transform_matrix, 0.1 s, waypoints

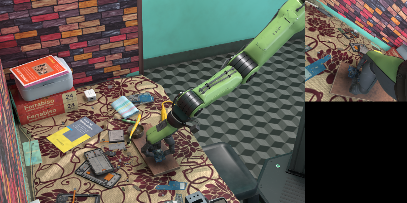R 605 -504 32, 0 0 -100, 58 -82 0, 18, tips 17 23 107, 17 69 108, 6 44 65, -10 41 58. Camera 1611 -29 1099, -72 -35 -60, -43 90 -1
matrix: 0.816 0.578 -0.001 0.605 0.578 -0.816 -0.002 -0.504 -0.002 0.002 -1.000 0.032; gripper: 0.018; thumb: 0.017 0.023 0.107; index: 0.017 0.069 0.108; middle: 0.006 0.044 0.065; ring: -0.010 0.041 0.058

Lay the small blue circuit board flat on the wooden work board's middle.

matrix: 0.885 0.465 -0.010 0.574 0.465 -0.885 -0.004 -0.530 -0.011 -0.001 -1.000 0.034; gripper: 0.003; thumb: 0.017 0.027 0.105; index: 0.018 0.064 0.106; middle: 0.006 0.045 0.065; ring: -0.010 0.040 0.059
